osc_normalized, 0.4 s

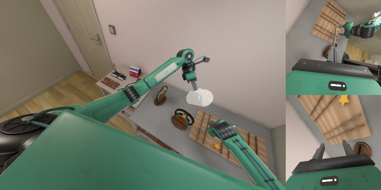R 497 -345 174, 49 -23 -84, -67 51 -53, 62. L 603 -142 381, -23 -59 -77, -96 0 28, 1. Base. Camera 125 24 829, 56 21 -80, 35 -94 0

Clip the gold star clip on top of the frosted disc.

[-0.223, -0.383, -0.361, 0.014, 0.538, 0.225, -0.13, -0.216, 0.051, -0.072, 0.035, -0.269, -0.401, 1.00, 0.000, 0.000, 0.000]
